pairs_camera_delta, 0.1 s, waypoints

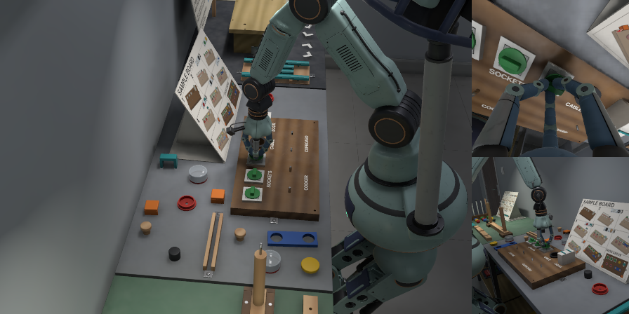R 65 -13 1819, 0 76 64, 10 -64 76, 8, tips 0 -11 146, 11 6 146, -11 6 146. Base. Camera 1982, 0 -77 -64

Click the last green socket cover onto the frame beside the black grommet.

position x=+0 y=+8 z=+6 rotation rx=-0.3 ry=+0.1 rz=-0.2 grip=-8 thumb thumb_x=+0 thumb_y=+14 thumb_z=-8 index index_x=-20 index_y=-11 index_z=-13 middle middle_x=+20 middle_y=-11 middle_z=-13 | base forward=+0 left=+0 turn_left=+0.0
